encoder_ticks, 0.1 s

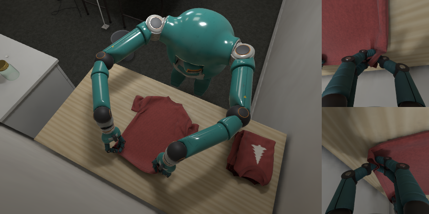R joints 105 53 -63 68 85 -68 -122, 716 -144 34, 32 28 -91, -91 37 -20, 0, tips 0 -5 143, 12 7 145, -12 8 145. L joints 114 42 -67 57 -95 78 109, 714 88 62, 24 -17 -96, 38 92 -7, 0, tips 0 5 143, 12 -7 145, -12 -6 145. Torso joints 339. Base. Camera 823 135 950, -41 -18 -90, -43 90 1
3237,2649,1335,2826,3019,1270,658,0,0,-5,143,12,7,145,-12,8,145,3349,2524,1281,2701,971,2938,3286,0,0,5,143,12,-7,145,-12,-6,145,339,0,0,2048

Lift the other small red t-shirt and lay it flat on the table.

3237,2649,1335,2826,3019,1270,658,0,0,2,140,12,0,142,-12,1,142,3366,2504,1263,2697,947,2953,3387,0,0,-2,140,12,-1,143,-12,0,143,339,0,0,2048
